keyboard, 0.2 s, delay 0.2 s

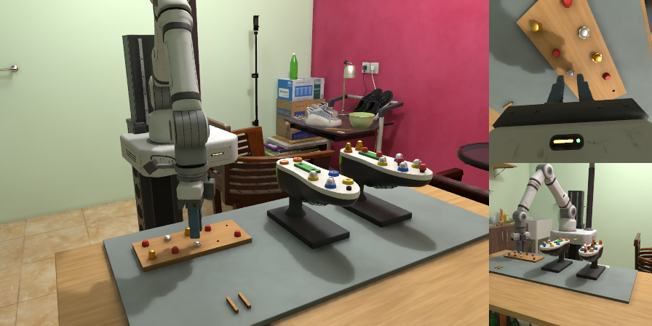R -112 378 731, 0 100 1, 2 -1 100, 23. Base. Camera 445, -1 30 95, 100 2 0

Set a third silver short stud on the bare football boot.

-
